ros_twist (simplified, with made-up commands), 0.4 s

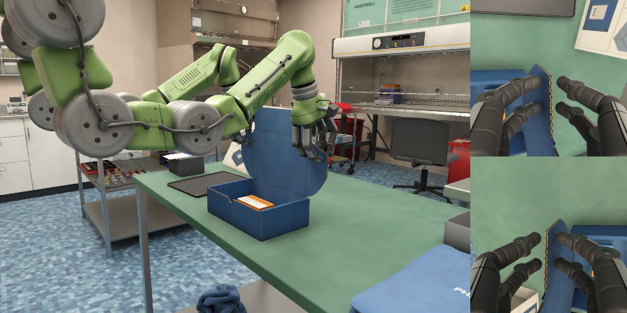R 646 -163 200, 33 1 -94, -94 3 -33, 17, tips 19 -16 147, 18 17 147, -18 15 147, -18 -17 147. L 635 134 199, 34 1 -94, 94 9 34, 17, tips 18 17 147, 18 -17 147, -18 -16 147, -18 17 146. Base. Camera 6 -784 383, 52 82 -21, 84 -54 -1

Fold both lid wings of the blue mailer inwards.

right_twist: {linear: {x: 0.002, y: 0.001, z: -0.006}, angular: {x: 0.00, y: 0.00, z: 0.00}}
right_gripper: {position: 0.013}
right_thumb: {thumb_x: 0.000, thumb_y: -0.002, thumb_z: -0.002}
right_index: {index_x: 0.000, index_y: -0.003, index_z: -0.001}
right_middle: {middle_x: 0.000, middle_y: 0.000, middle_z: -0.003}
right_ring: {ring_x: 0.000, ring_y: 0.001, ring_z: -0.001}
left_twist: {linear: {x: 0.000, y: 0.001, z: -0.005}, angular: {x: -0.02, y: 0.01, z: 0.01}}
left_gripper: {position: 0.005}
left_thumb: {thumb_x: 0.000, thumb_y: -0.010, thumb_z: -0.006}
left_index: {index_x: 0.000, index_y: 0.014, index_z: -0.006}
left_middle: {middle_x: 0.000, middle_y: 0.016, middle_z: -0.006}
left_ring: {ring_x: 0.000, ring_y: -0.013, ring_z: -0.006}
cmd_vel: {linear: {x: 0.000, y: 0.000}, angular: {z: 0.000}}
